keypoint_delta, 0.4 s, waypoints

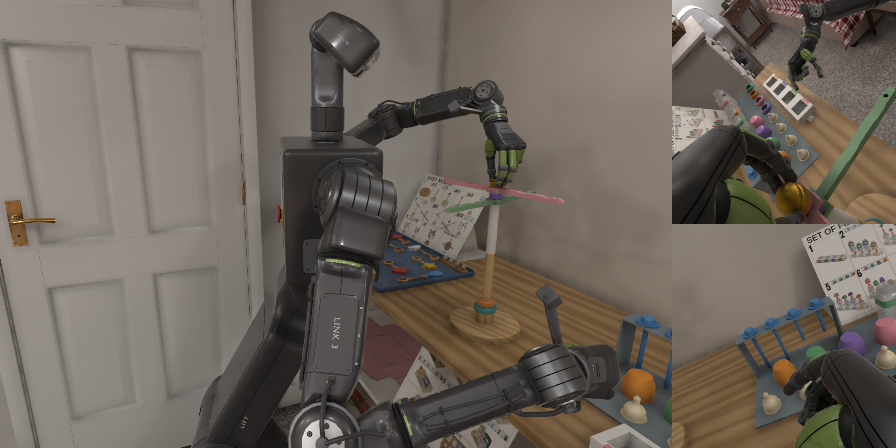R 390 412 662, 7 49 87, 100 -4 -6, 47, tips 15 4 125, 16 89 126, 6 43 74, -10 40 66, -21 39 60. L 394 183 1079, 1 100 0, -19 1 98, 23, tips 16 -29 124, 24 -68 125, 6 -67 125, -10 -43 56, -22 -42 51. Base. Camera 1383, 0 27 96, 100 0 0

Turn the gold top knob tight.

R500500500505500500496500501t500500500i500500500m500500500r500500499l500500500 L502501500516499486479500518t502469487i497518494m499516494r500500499l500500500 B500500500
